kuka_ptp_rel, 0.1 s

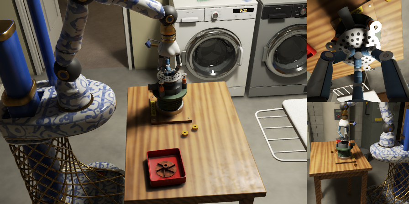R joints 10 14 16 105 -4 61 -29, 476 27 1011, 0 0 -100, 80 60 0, 15, tips 0 -15 146, 14 8 146, -14 8 146. Torso joints 508. Base. Camera 410 -1197 1784, -1 80 -61, 100 -3 -4

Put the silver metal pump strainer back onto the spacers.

PTP_REL {A1 0.02, A2 0.10, A3 0.02, A4 0.09, A5 -0.04, A6 -0.18, A7 -0.22}
GRIP(1.0)
